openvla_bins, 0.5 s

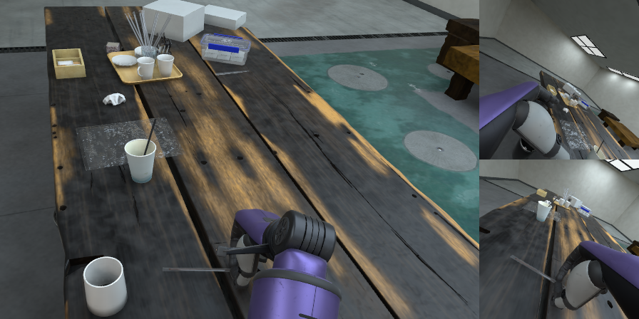R -12 269 976, -28 77 57, -9 -62 78, 0, tips 29 68 195, 32 94 198, 11 76 122, -17 71 109, -37 70 98. L -724 -99 853, 82 7 57, 42 61 -67, 168, tips 26 18 216, 37 -182 218, 7 -183 219, -22 -184 213, -49 -181 180. Camera 803, 11 -80 -59

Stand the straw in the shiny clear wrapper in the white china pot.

131 109 114 128 128 128 1 128 128 128 128 128 128 128 128 123 128 129 123 127 129 125 128 128 128 128 128 128 255 128 128 128 128 128 128 128 128 128 128 128 128 128 128 128
